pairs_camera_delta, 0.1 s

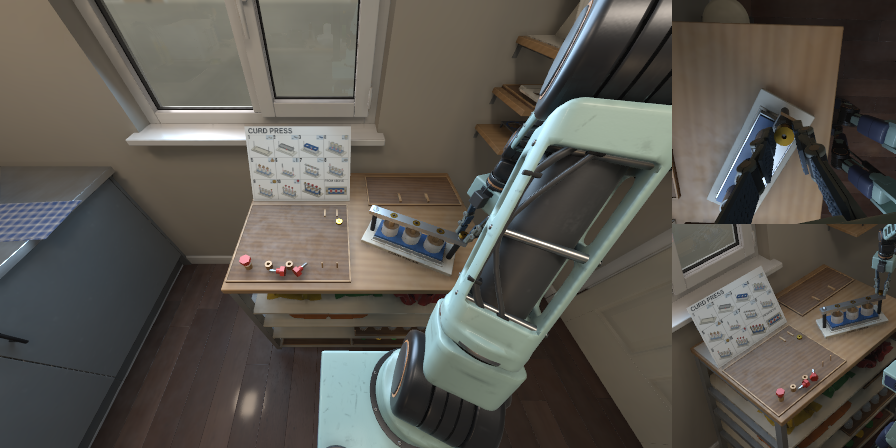R 390 25 670, 0 65 76, 29 73 -62, 25. Base. Camera 1561, 0 -65 -76

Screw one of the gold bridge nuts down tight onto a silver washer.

position x=-1 y=+1 z=-1 rotation rx=-0.5 ry=+17.3 rz=+20.0 grip=-10 | base forward=+0 left=+0 turn_left=+0.0
